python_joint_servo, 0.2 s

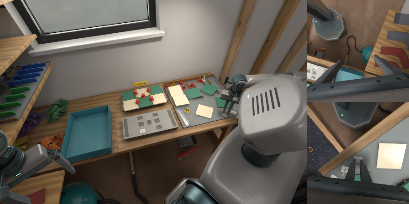R joints 86 104 -98 141 -99 81 -70, 278 -485 41, 0 0 -100, 95 30 0, 15. L joints -5 120 16 112 121 -88 27, 435 478 315, 0 0 -100, 0 100 0, 128. Torso joints 609. Base. Camera 88 289 817, 56 -43 -70, -65 -75 -6
right.servo_j([1.493, 1.821, -1.715, 2.468, -1.732, 1.422, -1.222])
right.gripper.move(0.015)
left.servo_j([-0.086, 2.093, 0.279, 1.957, 2.116, -1.529, 0.469])
left.gripper.move(0.128)
torso.move(0.609)
base.move(0.000, 0.000, 0.000)

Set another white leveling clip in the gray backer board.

right.servo_j([1.494, 1.820, -1.714, 2.468, -1.731, 1.422, -1.222])
right.gripper.move(0.000)
